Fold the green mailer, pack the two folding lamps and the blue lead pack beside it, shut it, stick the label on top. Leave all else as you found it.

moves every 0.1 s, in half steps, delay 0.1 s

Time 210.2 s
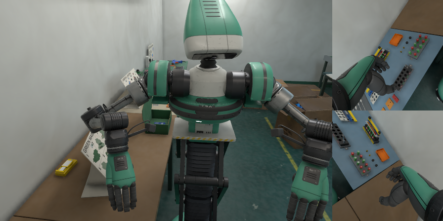C524 R465623379493598518518519404067t515506624i521588625m504588626r488588622l473588609e425600463 L586622362507599512553486584053t515487624i521419626m504419625r487419621l472417610e646607432

R384508549512556517500m500502500
R385510548512556517500l500501500
R388508548512556517500l500502500
R396504560512558517500l499503499
R405498574513558519500
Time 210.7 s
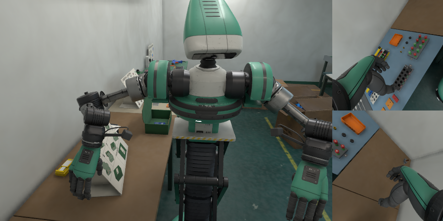C524 R436625393492594532465528410071t515504624i521589625m504589625r488590622l473590609e417589477 L586622362507599512553486584053t515487624i521419626m504419625r487419621l472417610e646607433

R415492588513558519500
R421490596513558519500
R423488597513560519500
R421490598513560516500e510382550
R421490598513560516500
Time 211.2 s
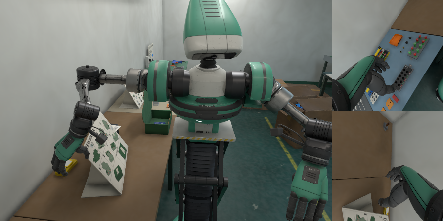C524 R415623418498589546421526444071t515503624i521589625m504589625r488590622l473590609e416561492 L586621362507599512553486584053t515487624i521419626m504419625r487419621l472417610e646607433

R421488598513560519500
R420490597513558519500
R420490597514558517500
R420490600513560516500
R423492600513558516500
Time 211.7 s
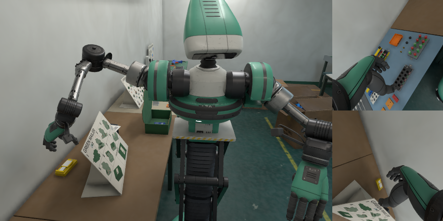C524 R396620444511584553401516495071t515503624i521589625m504589625r488590622l473590609e421545500 L586622362507599512553486584053t515487624i521419626m504419625r487419621l472417610e646607433

R434504596510542513500
R449518593506526508500
R460528592503514505500
R468532593
R470534592502504501500
